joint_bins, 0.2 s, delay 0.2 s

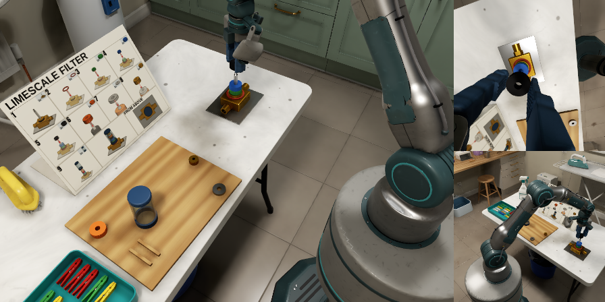R joints 5 37 87 0 57 -80, 635 -55 166, -2 1 -100, -96 27 2, 39. Torso joints 106. Base. Camera -48 597 876, 49 -43 -76, -66 -75 0

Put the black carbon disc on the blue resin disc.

128 128 128 128 128 128 89 128 128 128 128
